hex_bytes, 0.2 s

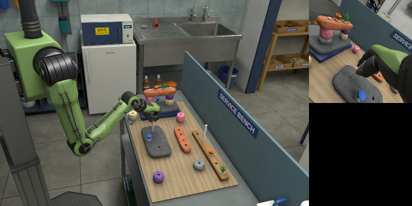R 24 788 1070, 14 98 14, 85 -19 49, 8, tips 15 35 125, 20 59 126, 5 56 125, -9 33 67. Base. Camera 1767, 2 54 84, 100 -4 0

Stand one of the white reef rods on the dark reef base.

80A83C6AF72B7C67A2CC77FE7D17FF81C82C7F380D8427FF7F382B804800800800
